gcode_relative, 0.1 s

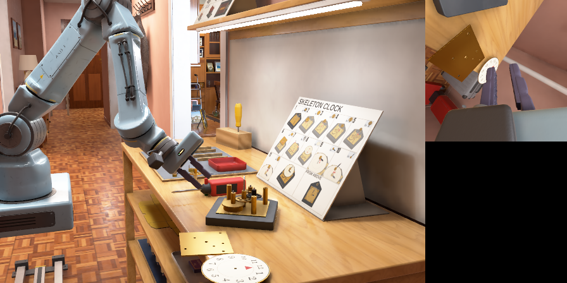R 447 -366 120, 61 -50 -61, 67 -9 74, 19. Base. Camera 171 -1255 387, 32 93 -19, 94 -33 0

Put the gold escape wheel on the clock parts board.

G91 G1 X11.0 Y6.2 Z2.3 A1.2 B3.1 C-0.6 S19.0
